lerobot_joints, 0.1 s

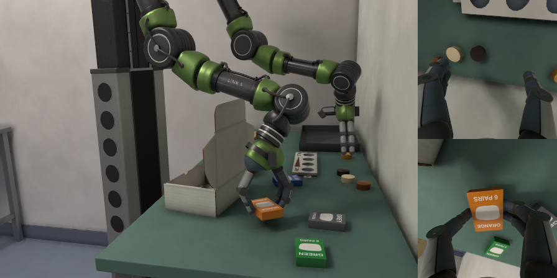R joints -1 16 57 -29 -101 -45, 494 -263 48, 1 0 -100, 66 75 0, 49, tips 0 -33 145, 12 32 146, -12 32 146. L joints -4 21 57 -30 -87 -66, 579 221 81, 9 -14 -99, -24 96 -15, 126, tips 0 75 145, 12 -74 147, -12 -74 147. Torso joints 816. Base. Camera 799 -1011 374, -50 84 -20, 86 50 -4
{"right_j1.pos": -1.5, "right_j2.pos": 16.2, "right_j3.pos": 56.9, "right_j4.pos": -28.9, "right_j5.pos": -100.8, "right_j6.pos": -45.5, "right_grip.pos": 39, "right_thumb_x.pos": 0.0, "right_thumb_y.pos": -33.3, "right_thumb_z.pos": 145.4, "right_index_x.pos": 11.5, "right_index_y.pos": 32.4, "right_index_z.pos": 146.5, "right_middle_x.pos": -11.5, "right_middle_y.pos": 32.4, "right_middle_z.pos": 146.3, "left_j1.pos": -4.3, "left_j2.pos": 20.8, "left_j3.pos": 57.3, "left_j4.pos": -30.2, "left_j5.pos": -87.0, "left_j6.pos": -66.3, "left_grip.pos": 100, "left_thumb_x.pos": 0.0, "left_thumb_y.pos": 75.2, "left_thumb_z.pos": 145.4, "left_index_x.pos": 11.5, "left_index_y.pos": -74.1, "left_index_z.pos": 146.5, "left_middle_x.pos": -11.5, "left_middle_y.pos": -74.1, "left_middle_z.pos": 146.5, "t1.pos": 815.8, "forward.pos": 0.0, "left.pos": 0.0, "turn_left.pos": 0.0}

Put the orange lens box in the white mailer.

{"right_j1.pos": -1.5, "right_j2.pos": 16.0, "right_j3.pos": 57.2, "right_j4.pos": -28.9, "right_j5.pos": -101.0, "right_j6.pos": -45.6, "right_grip.pos": 27, "right_thumb_x.pos": 0.0, "right_thumb_y.pos": -24.7, "right_thumb_z.pos": 143.9, "right_index_x.pos": 11.5, "right_index_y.pos": 24.6, "right_index_z.pos": 145.6, "right_middle_x.pos": -11.5, "right_middle_y.pos": 25.5, "right_middle_z.pos": 145.3, "left_j1.pos": -4.3, "left_j2.pos": 20.8, "left_j3.pos": 57.3, "left_j4.pos": -30.2, "left_j5.pos": -87.0, "left_j6.pos": -66.3, "left_grip.pos": 100, "left_thumb_x.pos": 0.0, "left_thumb_y.pos": 75.2, "left_thumb_z.pos": 145.4, "left_index_x.pos": 11.5, "left_index_y.pos": -74.1, "left_index_z.pos": 146.5, "left_middle_x.pos": -11.5, "left_middle_y.pos": -74.1, "left_middle_z.pos": 146.5, "t1.pos": 815.8, "forward.pos": 0.0, "left.pos": 0.0, "turn_left.pos": 0.0}
